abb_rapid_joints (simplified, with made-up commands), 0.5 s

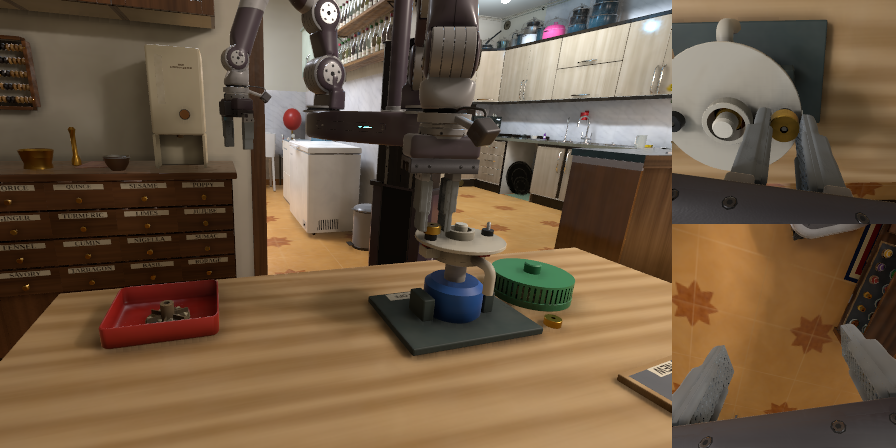R joints 15 5 34 120 0 21 -16, 321 -261 226, 0 0 -100, 0 100 0, 94. L joints 36 35 29 83 0 33 -164, 404 439 165, -1 0 -100, 79 -62 0, 24. Torso joints 808. Base. Camera 870 716 305, -67 -69 -27, -72 69 3
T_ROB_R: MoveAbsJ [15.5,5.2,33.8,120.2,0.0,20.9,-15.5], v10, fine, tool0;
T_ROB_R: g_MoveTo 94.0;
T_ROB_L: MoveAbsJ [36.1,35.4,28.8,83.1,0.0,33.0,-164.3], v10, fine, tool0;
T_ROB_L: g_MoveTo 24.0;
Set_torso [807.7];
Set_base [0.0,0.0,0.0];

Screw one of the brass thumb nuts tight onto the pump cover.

T_ROB_L: MoveAbsJ [36.1,35.1,29.0,83.3,0.1,32.5,-138.3], v10, fine, tool0;
T_ROB_L: g_MoveTo 39.0;
Set_base [-0.1,0.0,0.0];
